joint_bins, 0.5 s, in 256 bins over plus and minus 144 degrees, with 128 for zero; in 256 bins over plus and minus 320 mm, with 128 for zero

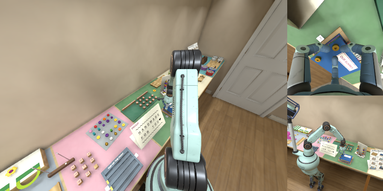R joints 56 39 103 8 35 6, 273 -421 71, 0 -1 -100, 37 -93 1, 29, tips 0 -22 133, 19 11 133, -20 11 132. Torso joints 302. Base. Camera 28 149 741, 51 -54 -67, -73 -69 0

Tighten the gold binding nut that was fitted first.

128 128 128 128 128 126 51 128 128 128 128 128 128 128 128 128 128 128 128 128
